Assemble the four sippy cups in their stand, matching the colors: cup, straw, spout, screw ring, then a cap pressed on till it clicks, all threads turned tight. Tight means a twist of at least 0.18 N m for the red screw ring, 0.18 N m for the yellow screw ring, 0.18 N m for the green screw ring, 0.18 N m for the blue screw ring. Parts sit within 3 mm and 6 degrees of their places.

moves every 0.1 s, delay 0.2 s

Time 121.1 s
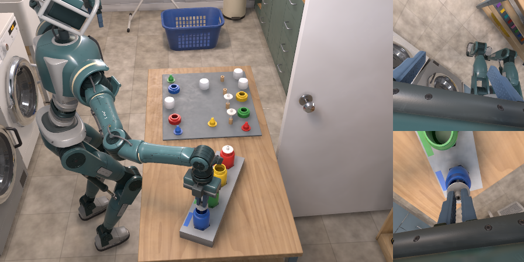C543 R503770450501600501591499459011e435729479 L372740708500600500556500417110e306719715

hold
R500502500
hold
hold
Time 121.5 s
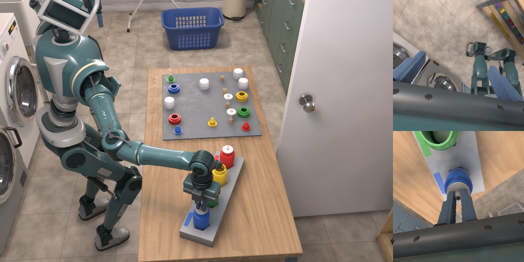C543 R503774450502600501591499459011e434730479 L372740708500600500556500417110e306719715

R500500500
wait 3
R500501500500500500513
hold
R500500500
hold
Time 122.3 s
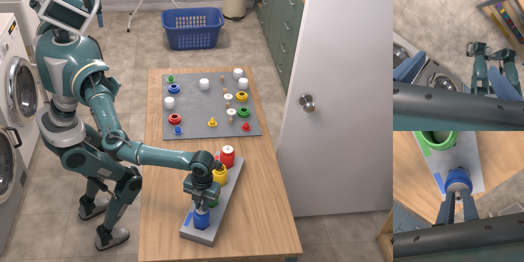C543 R503774450502600501591499459020e434730479 L372740708500600500556500417110e306719715

R501497500
R501489502
R502483508500500500512
R504482519
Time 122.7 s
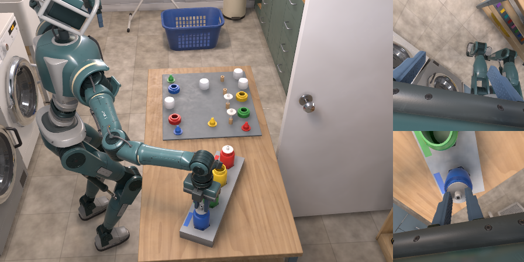C543 R503773450502600501591499459024e434730479 L372740708500600500556500417110e306719715

R507486530
R510493541
R512499548
R513501552500500500500e505503503
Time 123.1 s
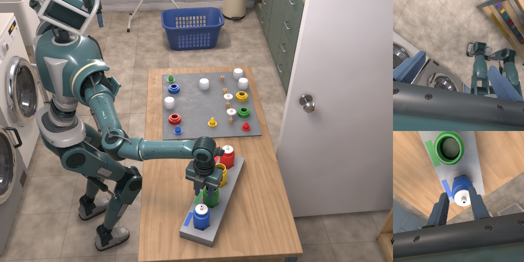C543 R505766459502600501591499459036e434729479 L372740708500600500556500417110e306719715

R513501553
R513500553
R513501553
R513500553
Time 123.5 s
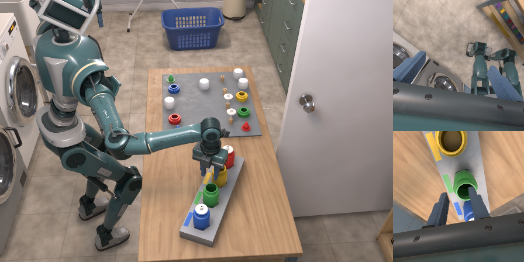C543 R511767481501600500591499459036e436729480 L372740708500600500556500417110e306718715

R513501553
R513500553500500499500
R513501554
R512501553
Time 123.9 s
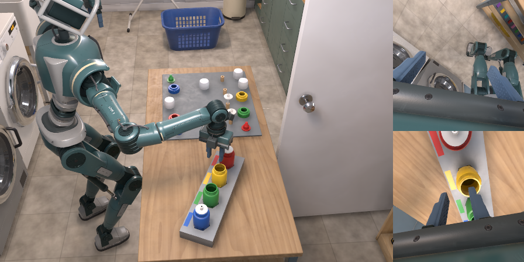C543 R516767504501600500591499459036e443726483 L372740708500600500556500417110e306718715

R512500553
R513500553
R513501553
R513503552
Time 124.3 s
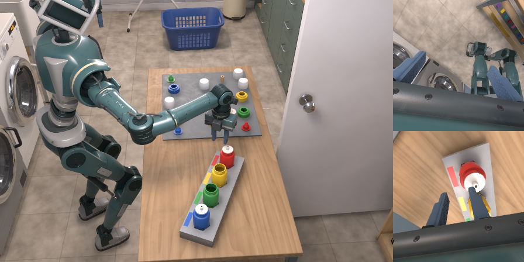C543 R521767526501600500591499458036e454722490 L372740708500600500556500417110e306718715

R513505552e525488530
R512508552e525489533
R512509552e524494535
R512511552e523498538
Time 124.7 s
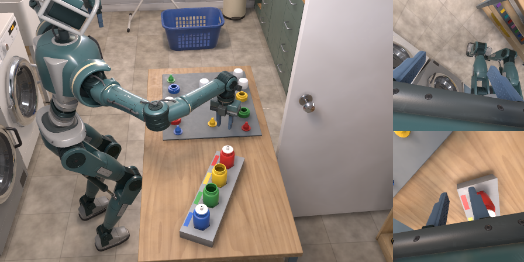C543 R527768549501600500591499458036e465718502 L372740708500600500556500417110e306719715

R513510552
R512510551
R511509549
R510509542
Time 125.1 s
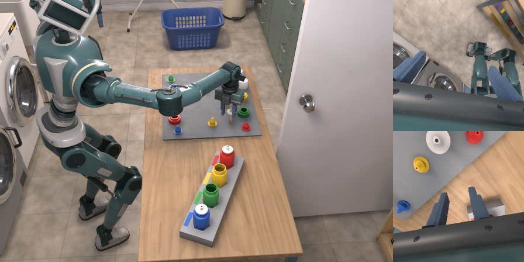C543 R532772571500600500591499458036e475716518 L372740708500600500556500417110e306719715

R508507533
R505506522
R503503512
R501501505
